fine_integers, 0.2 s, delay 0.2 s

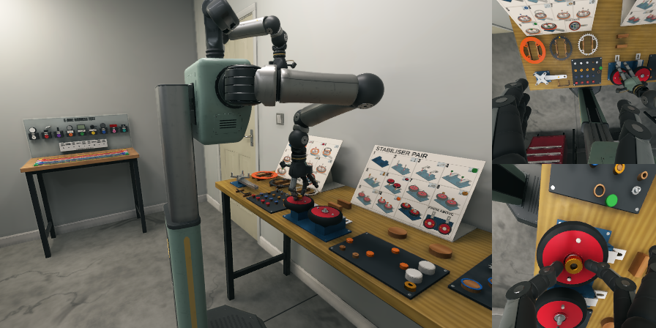R 354 -94 101, 5 2 -100, 90 43 5, 31, tips 0 -25 145, 23 102 129, 0 23 147, -23 102 130. L 431 225 528, 0 0 -100, 0 -100 0, 126, tips 0 76 145, 23 -74 147, 0 -74 147, -23 -74 147. Base. Camera -208 -980 495, 34 91 -24, 93 -36 -3
35364,-9386,10112,16608,26323,662,3074,0,-2522,14486,2303,10181,12950,0,2322,14651,-2303,10204,12965,43090,22532,52844,31406,17,-31,12610,0,7575,14486,2303,-7407,14654,0,-7407,14654,-2303,-7407,14654,0,0,0

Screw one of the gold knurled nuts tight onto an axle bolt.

35332,-9496,10250,6948,30503,766,3059,0,-2586,14477,2303,10220,12916,0,2354,14658,-2303,10218,12995,43095,22523,52843,31409,16,-16,12610,0,7575,14486,2303,-7407,14654,0,-7407,14654,-2303,-7407,14654,9,5,1
